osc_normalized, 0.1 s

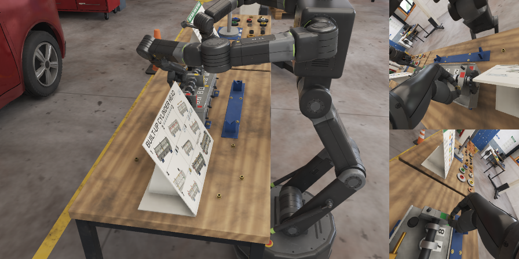R 449 -297 190, 1 0 -100, -18 -98 0, 1, tips 15 35 124, 16 57 126, 7 45 63, -10 43 56, -22 41 51. L 514 90 190, 0 -1 -100, 77 64 -1, 2, tips 16 -34 124, 16 -57 125, 7 -45 63, -10 -43 56, -22 -42 51. Base. Camera 200 1379 860, 16 -82 -55, -98 -18 -1

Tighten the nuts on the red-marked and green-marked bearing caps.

[0.000, 0.000, 0.000, -0.001, -0.001, 0.041, 1.00, -0.013, -0.056, 0.022, -0.010, 0.055, 0.022, 0.000, 0.000, 0.000, 0.000, 0.000, 0.000, 0.000, 0.000, 0.000, 0.004, -0.002, -0.002, 0.003, -0.003, 0.041, 1.00, -0.003, 0.048, 0.018, -0.008, -0.044, 0.019, 0.000, 0.000, 0.000, 0.000, 0.000, 0.000, 0.000, 0.000, 0.000, 0.000, 0.000, 0.000]
